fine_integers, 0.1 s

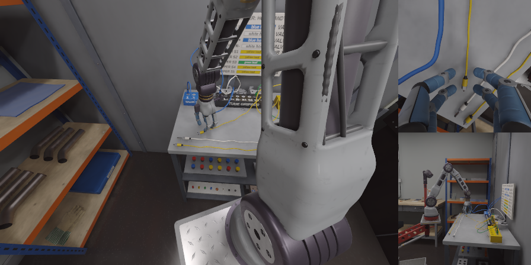R 721 -5 52, 1 -4 -100, -96 -27 0, 32, tips 18 -24 147, 18 24 147, -18 24 147, -18 -24 147. Camera 287 166 501, 64 -20 -74, -30 -95 0
72138,-510,5152,24816,-18880,516,3206,1845,-2375,14658,1842,2431,14658,-1842,2426,14670,-1842,-2431,14672

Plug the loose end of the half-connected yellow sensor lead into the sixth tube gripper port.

72026,-464,2846,24882,-18933,480,2316,1845,-1963,14660,1842,2006,14659,-1842,1995,14670,-1842,-2001,14672
